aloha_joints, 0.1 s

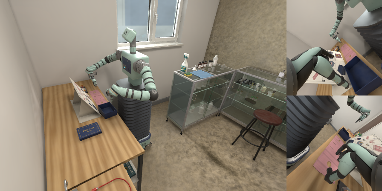R joints 13 67 -28 99 131 -78 -60, 343 -308 63, 0 12 -99, -1 99 12, 32, tips 13 9 91, 13 70 92, 5 36 62. L joints 17 66 -11 112 140 -82 -35, 368 242 220, 4 -32 -95, -8 94 -32, 59, tips 12 11 103, 13 -85 105, 5 -36 63. Torso joints 350. Base. Camera 698 1247 864, -48 -71 -51, -84 54 5
[0.296, 1.152, -0.195, 1.953, 2.441, -1.439, -0.619, 0.73, 0.012, 0.011, 0.103, 0.013, -0.085, 0.105, 0.005, -0.036, 0.063, 0.220, 1.170, -0.487, 1.728, 2.290, -1.359, -1.051, 0.39, 0.013, 0.009, 0.091, 0.013, 0.070, 0.092, 0.005, 0.036, 0.062, 0.350, 0.000, 0.000, 0.000]

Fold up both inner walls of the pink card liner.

[0.340, 1.185, -0.204, 1.971, 2.458, -1.446, -0.570, 0.60, 0.012, 0.002, 0.103, 0.012, -0.076, 0.099, 0.005, -0.036, 0.063, 0.219, 1.135, -0.500, 1.690, 2.268, -1.356, -1.078, 0.31, 0.014, 0.014, 0.091, 0.014, 0.065, 0.092, 0.005, 0.036, 0.062, 0.350, 0.000, 0.000, 0.000]
